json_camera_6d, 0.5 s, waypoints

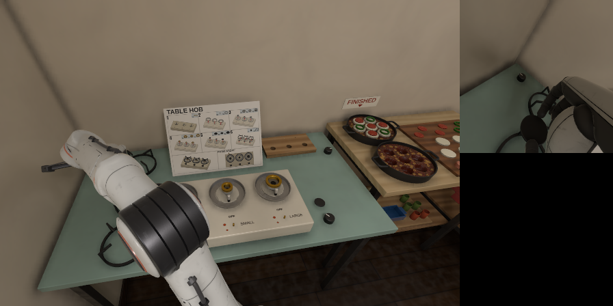R -443 95 848, -2 73 68, -30 -65 69, 30, tips 23 31 156, 23 102 159, 9 64 89, -14 61 79, -31 59 73. Base. Camera 762, 0 -74 -67
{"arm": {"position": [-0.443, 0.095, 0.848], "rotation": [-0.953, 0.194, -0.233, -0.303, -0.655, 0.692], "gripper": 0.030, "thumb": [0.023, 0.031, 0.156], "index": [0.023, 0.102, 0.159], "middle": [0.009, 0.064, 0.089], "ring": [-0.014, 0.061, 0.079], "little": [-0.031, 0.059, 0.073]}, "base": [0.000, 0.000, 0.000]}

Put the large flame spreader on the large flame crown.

{"arm": {"position": [-0.245, 0.065, 0.854], "rotation": [-0.980, -0.151, 0.130, 0.198, -0.669, 0.717], "gripper": 0.015, "thumb": [0.024, 0.038, 0.154], "index": [0.024, 0.095, 0.157], "middle": [0.009, 0.064, 0.090], "ring": [-0.014, 0.061, 0.079], "little": [-0.030, 0.059, 0.073]}, "base": [0.000, 0.000, 0.000]}
